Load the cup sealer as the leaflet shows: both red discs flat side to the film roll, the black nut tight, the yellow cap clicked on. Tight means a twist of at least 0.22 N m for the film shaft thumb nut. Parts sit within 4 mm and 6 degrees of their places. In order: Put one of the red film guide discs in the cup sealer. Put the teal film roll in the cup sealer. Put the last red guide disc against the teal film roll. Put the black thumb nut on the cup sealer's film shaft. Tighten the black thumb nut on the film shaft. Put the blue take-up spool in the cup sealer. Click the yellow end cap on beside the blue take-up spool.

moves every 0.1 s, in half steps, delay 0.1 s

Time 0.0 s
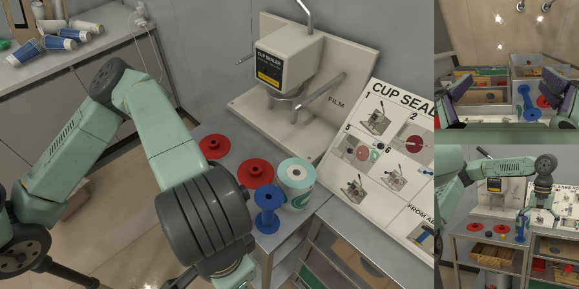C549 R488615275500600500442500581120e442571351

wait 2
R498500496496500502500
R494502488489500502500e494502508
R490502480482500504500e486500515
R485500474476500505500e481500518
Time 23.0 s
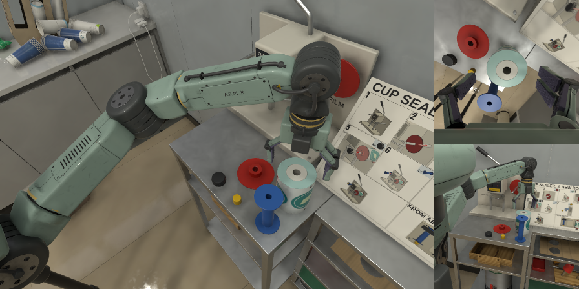C549 R529623334500600500592500462112e444586351

R500512500
R502534501e494512508
R502556501498500499500e492524514
R500564503e494530515
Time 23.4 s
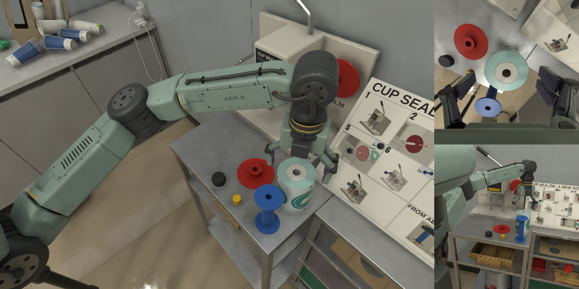C549 R529627334500600500592500462112e443587352

R500560500e496530512
R500542500e500520507
R500528500500500500464
R500514500
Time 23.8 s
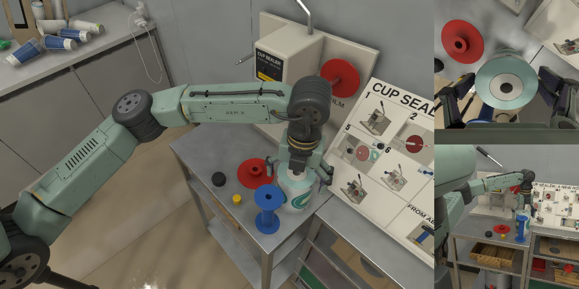C549 R529639334500600500592500462111e442594355

R500506500
hold
hold
hold
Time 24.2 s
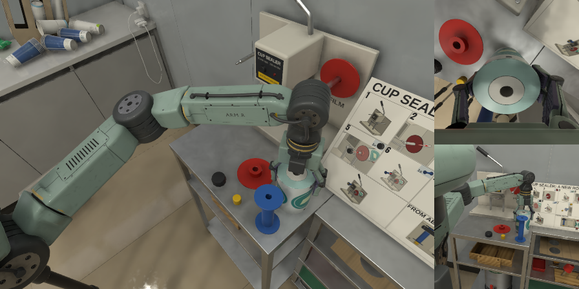C549 R529640334500600500592500462089e442594355

hold
hold
R500474500
R499446502501498498500
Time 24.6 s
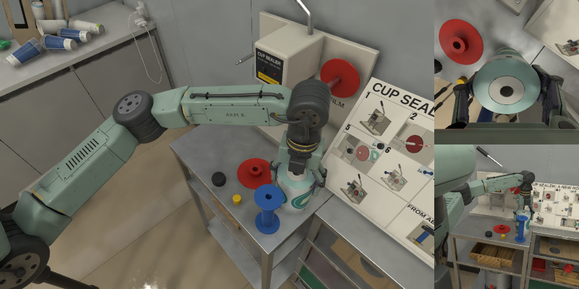C549 R529639334500600500592500462089e442594355

R496424502501494488500
R489424504503490480500e459464522
R485442506503486472500e445472534
R485464506504484468500e434488541
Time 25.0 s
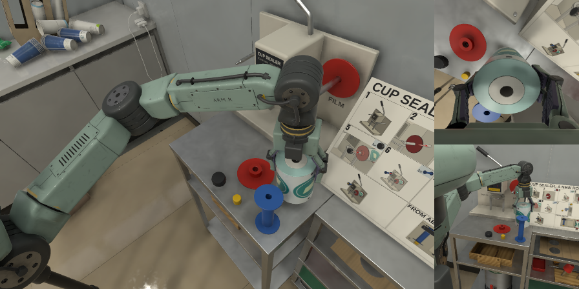C549 R527625335513599502594488468089e435587359

R484474508505484466500e432496541
R484472508504484468500e436498535
R484472508502484467500e440498530
R484474508502484467500
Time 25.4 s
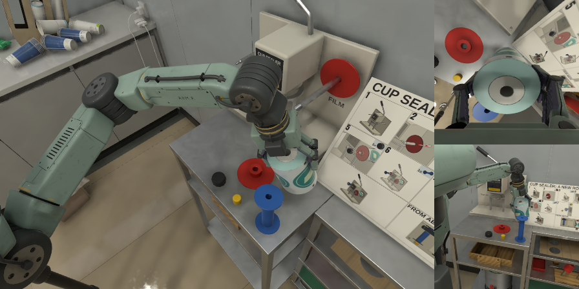C549 R524620336537592509591465479089e421587367

R481474508504482468500
R482474507504482468500
R485472506502484467500
R484474508504484465500
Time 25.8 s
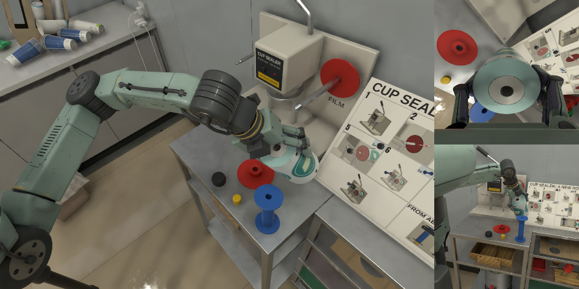C549 R521615338557580517582444489089e410588371

R481472508505484466500
R481474508505484466500
R484474508504484468500
R484474508504482465500e467508508
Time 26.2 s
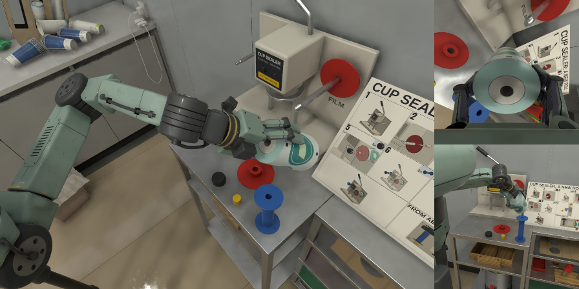C549 R517611340571566526569428495089e402590374

R482472507504482465500
R481472508505484466500
R483474510505484466500
R484478511505482466500
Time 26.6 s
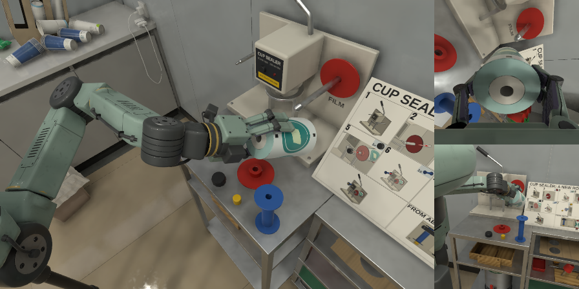C549 R514605342581543539546411501089e396594376

R486486512505482466500
R488494513505484466500
R492504517505484466500
R494512518505482466500
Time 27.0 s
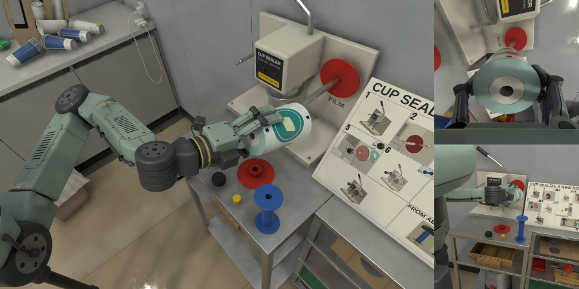C549 R511604345583521551523403502089e395602377

R498518516504484468500
R501520516503488472500
R499518514503490480500
R500512510502492487500
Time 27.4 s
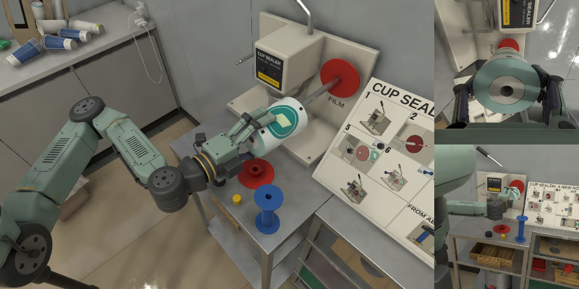C549 R511608348581505559505400502089e398610377

R499506504503496492500e507506498
R500500500
hold
hold
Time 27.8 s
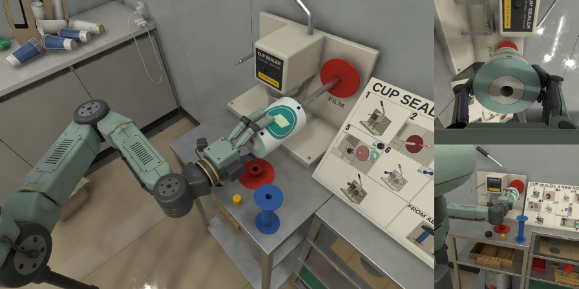C549 R511610349579501561500400501089e399612376

R511494508
R524492518502498497500
R532494524
R534496528e508498499
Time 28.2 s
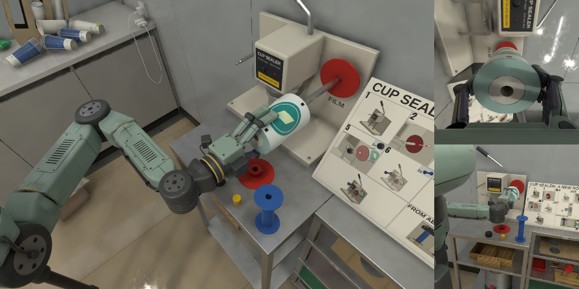C549 R515609352579500562500400500089e401612376

R547496538e511494498
R560496547e517494498
R571496555e528500493
R576494559e530500493
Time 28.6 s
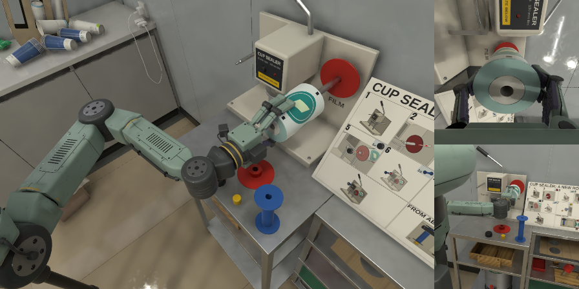C549 R528609362579500562500400500089e405612375

R571496555e530498493
R568496553e534498491
R555494544e529496492
R540494530e523500492
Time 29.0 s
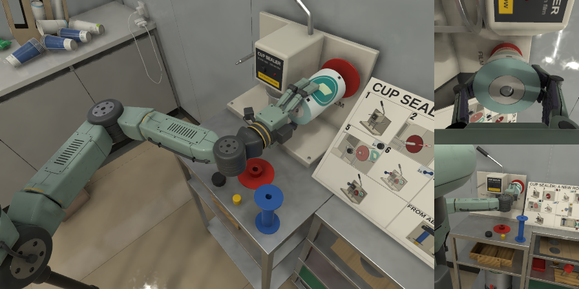C549 R542609373579500562500400500089e412611373

R527494520e517500498
R519496514e514500495
R508496509e507500498
Re500500500
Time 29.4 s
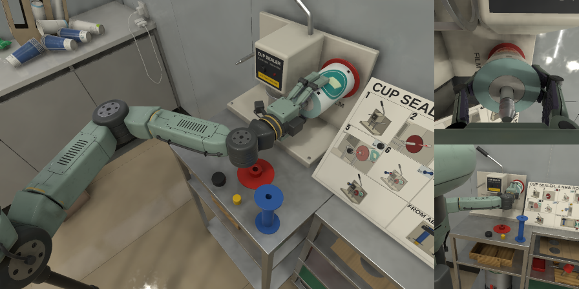C549 R547609376579500562500400500089e414611372

hold
hold
R500500500501500498514
R500502500501500498513
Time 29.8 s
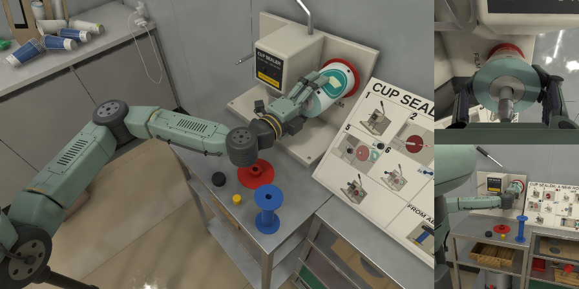C549 R547609377579499561499400500091e414611372

hold
hold
hold
hold
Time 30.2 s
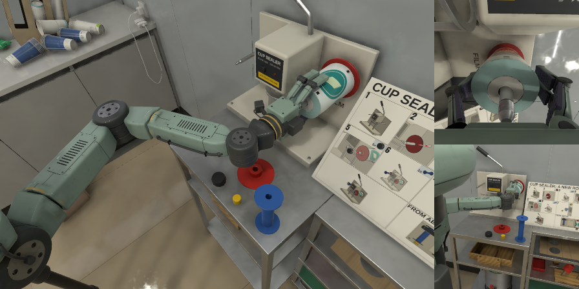C549 R547609377579499562499400500102e414612372

hold
hold
R478500483
R454502465e474500508
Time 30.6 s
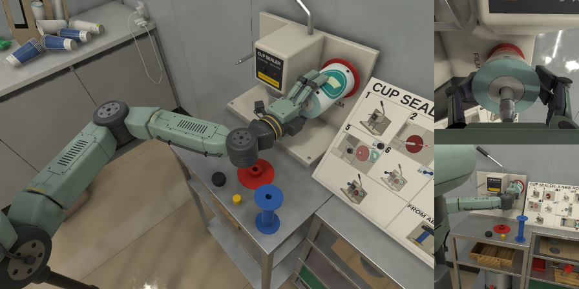C549 R546609376579499562499400500102e414612372

R433504450498500503500e460494513
R423508443494500508500e462488511
R424520448487500518500
R434524458481500526500
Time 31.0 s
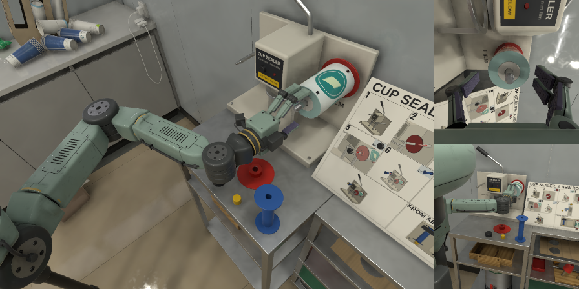C549 R532611366579504561503400503102e407611375

R439530462477498530500
R442532464476498532500
R446534469476500532500e484474501
R450532473476500532500e486478502
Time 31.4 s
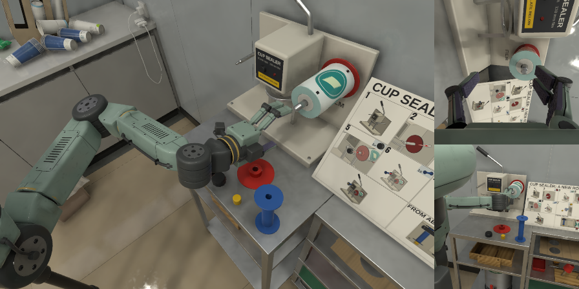C549 R518618357574534558526406521102e400606376

R460530477477500530500e496484499
R466532482476500532500
R471532488476500532500
R478532493476500532500
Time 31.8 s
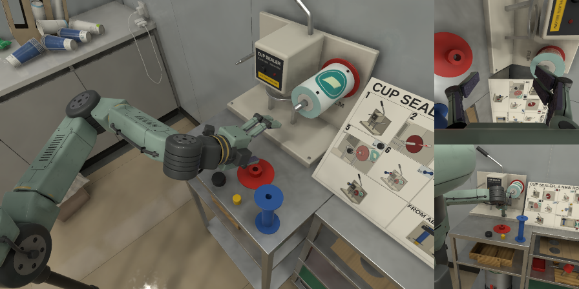C549 R511624353566555551544417534102e399604376

R486532499477500530500
R492532504477500530460
R496530505476500532460
R496528505476500529460
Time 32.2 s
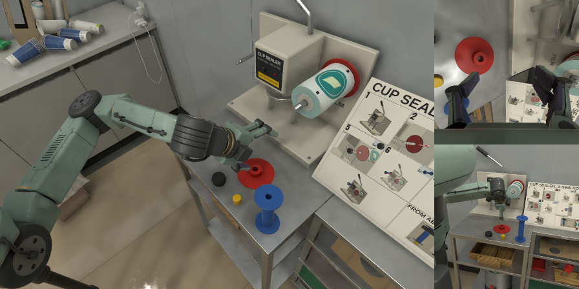C549 R508631353549578538563438547098e403604376

R497530508476498529460e525494494
R497530508477500530500
R498528506477500530500
R496530505478500529500
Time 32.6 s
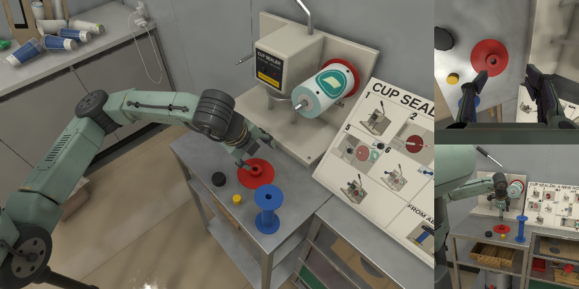C549 R507638355530593523574463556065e408604374

R497530508478500529500
R497528508478500529500
R498524506480500527500
R496522505483500522500e524488491
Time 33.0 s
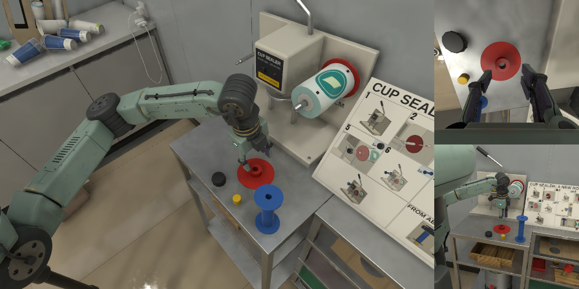C549 R507643356511599509579485560058e414606373

R498514503488500516500e519478492
R499506502492500511500e509480494
R500504500
R500502503
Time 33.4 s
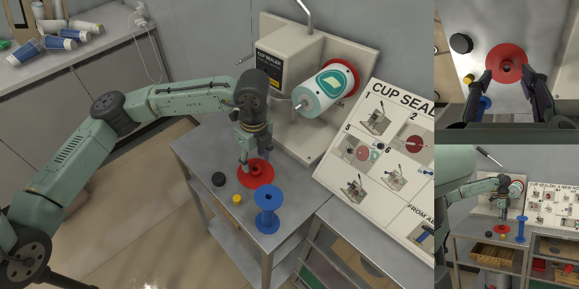C549 R506646357500600500580500560058e419602371

hold
hold
hold
R500514500500498500500
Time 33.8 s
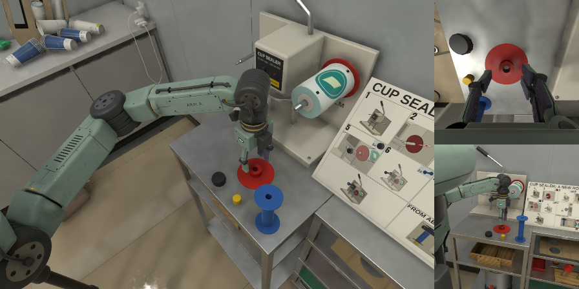C549 R506646357500600500580500560058e419603371

R500532500
R500540500
R500538500
R498532499
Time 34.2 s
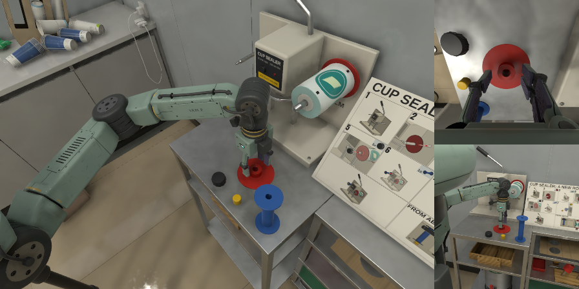C549 R506652357500600500579500561058e418606371

R500524500500500500468
R501514498e497502500
R501506498e500496500
R500502500
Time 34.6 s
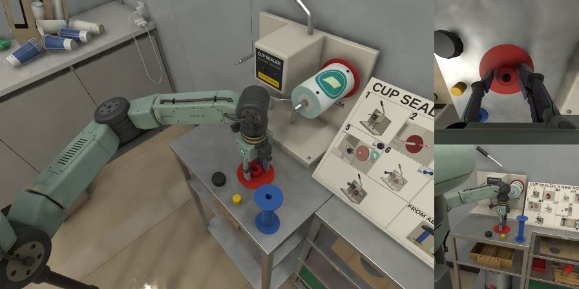C549 R506657357500600500579500561043e418608371

hold
hold
R500474500501500498500
R500450500504500495500
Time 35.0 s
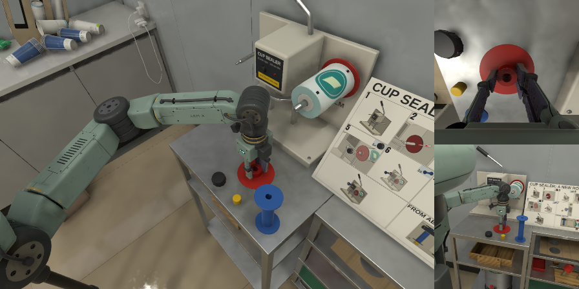C549 R506655357500600501579500561036e418607371

R502442497511500486500
R504452495518500476500e467474510
R505458494523500470500e455476514
R505460494523500470500
